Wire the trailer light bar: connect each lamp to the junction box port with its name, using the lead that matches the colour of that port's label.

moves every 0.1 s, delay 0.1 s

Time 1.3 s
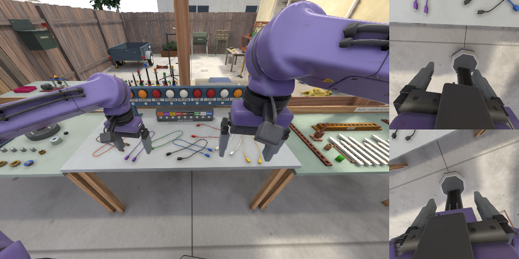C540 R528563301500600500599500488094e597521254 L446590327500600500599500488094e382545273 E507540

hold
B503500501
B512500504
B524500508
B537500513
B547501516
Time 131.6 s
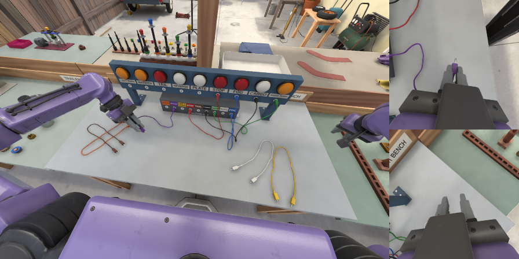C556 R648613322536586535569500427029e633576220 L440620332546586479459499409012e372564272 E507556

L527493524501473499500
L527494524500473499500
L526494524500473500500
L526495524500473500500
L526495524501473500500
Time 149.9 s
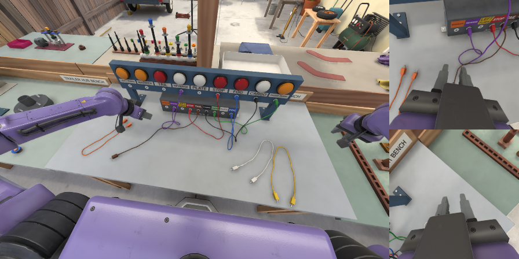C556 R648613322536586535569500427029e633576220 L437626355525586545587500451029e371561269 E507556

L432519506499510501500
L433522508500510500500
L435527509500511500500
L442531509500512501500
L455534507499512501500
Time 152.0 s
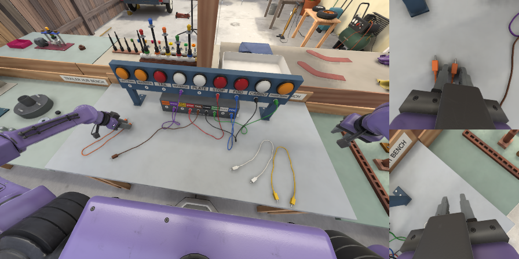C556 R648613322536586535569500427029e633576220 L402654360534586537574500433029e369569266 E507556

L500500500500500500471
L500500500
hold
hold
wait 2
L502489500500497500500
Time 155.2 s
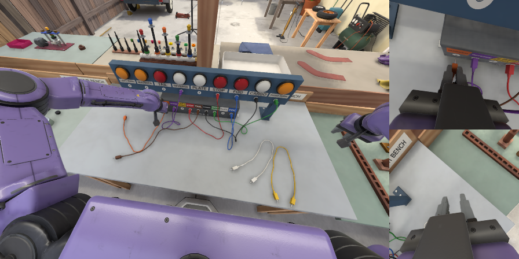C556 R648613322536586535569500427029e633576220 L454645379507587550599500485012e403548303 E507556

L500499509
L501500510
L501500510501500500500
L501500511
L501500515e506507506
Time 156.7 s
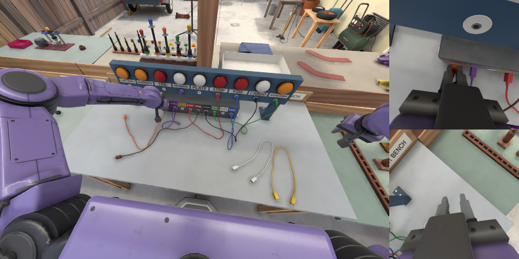C556 R648613322536586535569500427029e633576220 L455645385507586550599500486012e406550306 E507556

hold
hold
hold
L500500505501500500517
hold
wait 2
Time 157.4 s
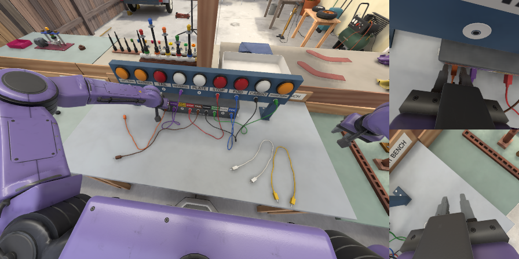C556 R648613322536586535569500427029e633576220 L455645386507586551599500486029e406550305 E507556

L498497495500499500500
L496491485500497500500
L489483472500494500500
L481475459500492500500
L470472453500490500500e463480463
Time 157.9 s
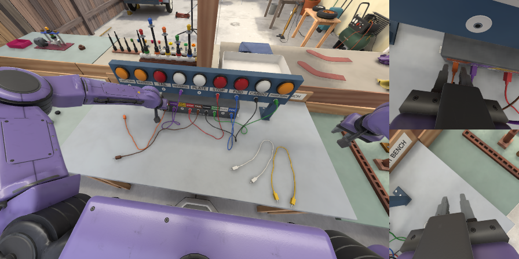C556 R648613322536587535569500427029e633576219 L454643382506586551599500488029e404548303 E507556

L460472452499489500500e456486456
L450476462499488500500e455494454
L441480477499487500500e458502456
L434486491499486500500e464509461
L430491501499486500500e469514466
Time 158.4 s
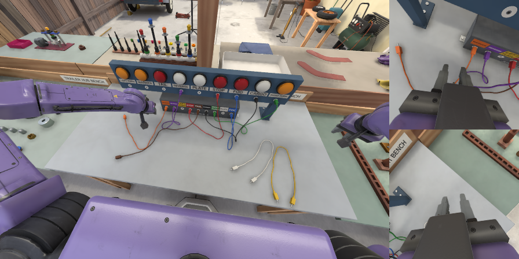C556 R648613322536586535569500427029e633576220 L438632367499586552600500503029e388543287 E507556

L428497506499485500500e474517472
L427503509499485500500e479519478
L428511509499485500500e484519484
L429519509499484501500e489518491
L439527509499484501500e496513501
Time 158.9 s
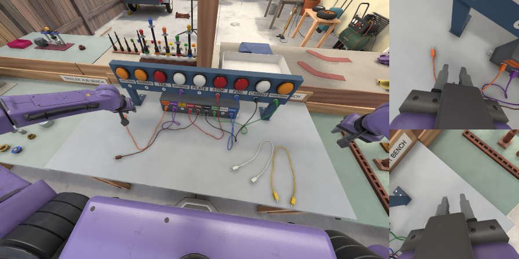C556 R648613322536586535569500427029e633576220 L411631368490586549598499522029e377549276 E507556

L454533509499484501500e504508513
L471531508500487500500
L485522506500491500500
L493511503
hold
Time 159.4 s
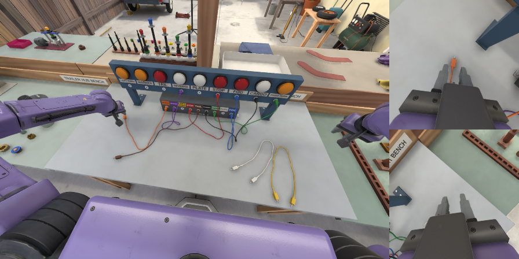C556 R648613322536586535569500427029e633576220 L393642371480587546592500540029e377553278 E507556

hold
hold
hold
L498514507501503501500
L497527513501505501500
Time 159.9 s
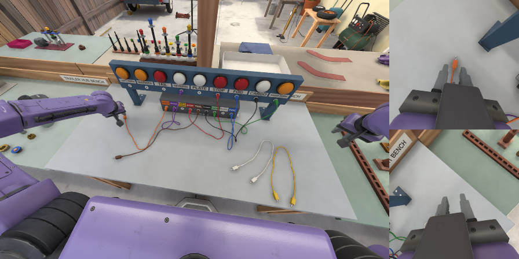C556 R648613322536586535569500427029e633576220 L393643372479587545591500542029e378553279 E507556

L497533512501505501500
L498528508
L499519503
L500510501
hold
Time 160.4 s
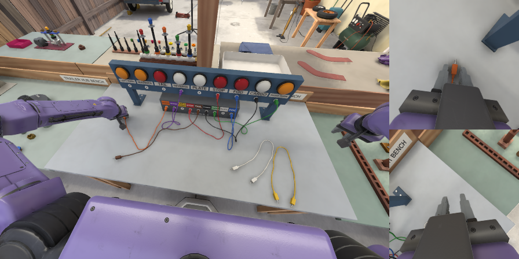C556 R648613322536587535569500427029e633576219 L392653375481586547593501537029e381555285 E507556

L500502500
hold
L499500500500500500471
hold
hold
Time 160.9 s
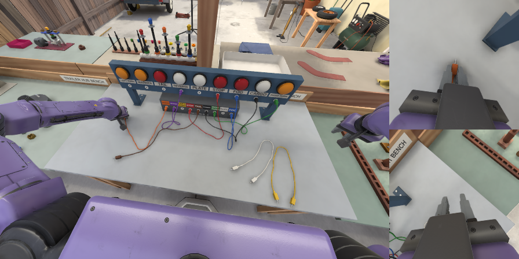C556 R648613322536586535569500427029e633576220 L392654375481586547593500537012e381555286 E507556

L500500500
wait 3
L500489495500502500500
L500477490500504500500e485498477
L504460486500506500500e479497465
L509448485500508500500e478499460
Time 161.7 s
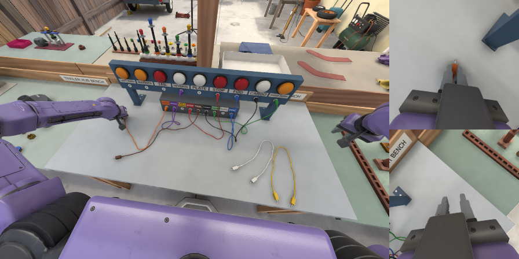C556 R648613322536587535569500427029e633576219 L391652374481586548593500536012e380555283 E507556

L518441488500510500500
R500500500 L528440492499512500500
L538444494499514500500
L546449495499515500500e501485492
L554457493499516500500e505483499
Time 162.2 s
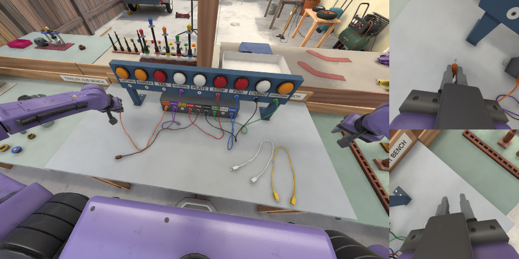C556 R648613322536586535569500427029e633576220 L399630370488586550597500523012e374553271 E507556

L559464495499517500500e510480506
L559475505499517500500
L556483520499517500500
L547491539500516500500
L538496551500514499500
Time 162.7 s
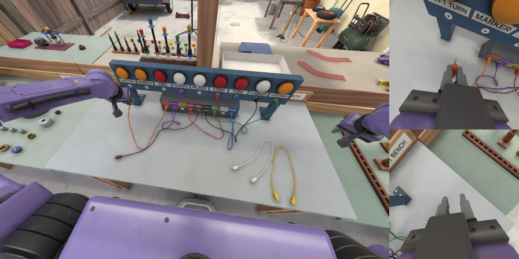C556 R648613322536586535569500427029e633576220 L420616371499587550600501501012e379544275 E507556

L527499550500511499500
L517500540501508499500
L508500525501505499500
hold
hold
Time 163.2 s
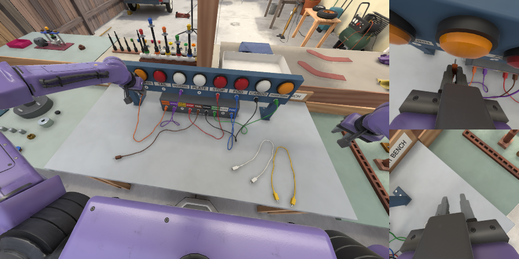C556 R648613322536587535569500427029e633576219 L431616387506587549599500486012e390541289 E507556

hold
hold
L500500504501500500500e499503502
L501500507502500500500e501504504
L501500509
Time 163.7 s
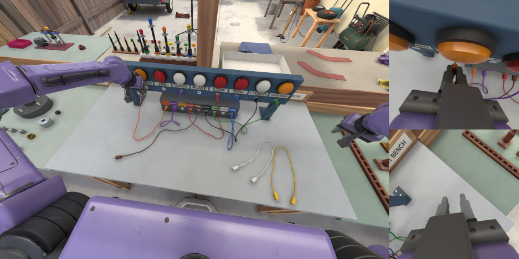C556 R648613322536586535569500427029e633576220 L431616388507587550599500486012e391542290 E507556

L501500510
L501500510
L501500511
L502500515
L502500518500499500500
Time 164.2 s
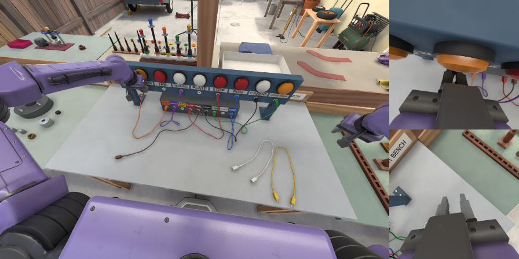C556 R648613322536586535569500427029e633576220 L431616392507586551599500485012e392543293 E507556

L502500517502499500500
L501501517504499499500
L501501515506500499500
L500501513507500499500
R501502504 L501500509504500500500
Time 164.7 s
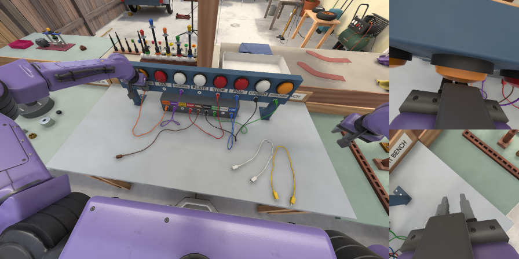C556 R648612323536586535569501427029e633576222 L432616396507586550599500485012e395544297 E507556

L500500505501500500500
L500500505
L500500505
R500501502 L500500505
hold
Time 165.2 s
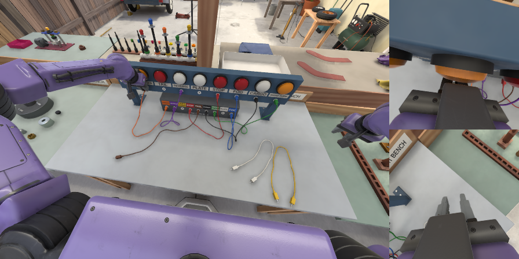C556 R648613322536586535569500427029e633576220 L432616394507586550599500485012e394543295 E507556

hold
L500500505501500500517
hold
R500501502
hold
L500501497500497500500
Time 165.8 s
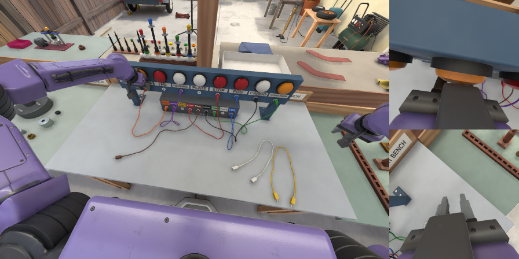C556 R648613322536586535569500427029e633576220 L432615395507586551599500486029e394543294 E507556

L499498490500493500500
L497495479500487500500e496486487
L495492467500482500500e494480481
L492492457500478500500e494477477
L490493452499475500500e496474475
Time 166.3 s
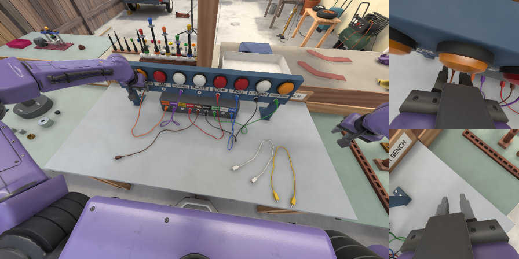C556 R648613322536587535569500427029e633576220 L431614389502586552600500496029e393539291 E507556

L488497450499474500500e498475474
L487499449499473500500e499476475
L485502447499473500500e501478476
L484504446499474500500e502478476
L483507446499474500500e504479478
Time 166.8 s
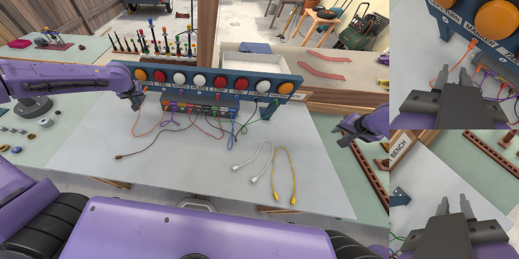C556 R648613322536587535569500427029e633576220 L427613370485586549595500530029e392530281 E507556

L483510446499474500500e506480480
L482512447499473500500e508482483
L482514447499473500500e509483485
L482515449499473500500e511484488
L482517450499473501500e512485491
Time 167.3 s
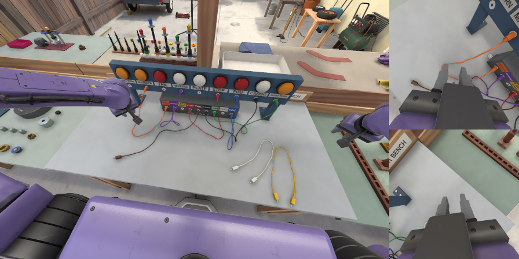C556 R648613322536587535569500427029e633576220 L420616350469586541579499561029e394523273 E507556

L483519452499473500500e513487495
L483520454499474500500e513489498
L484521456499474500500e513491502
L484522459499474500500e513493506
L485523462500474500500e513496510
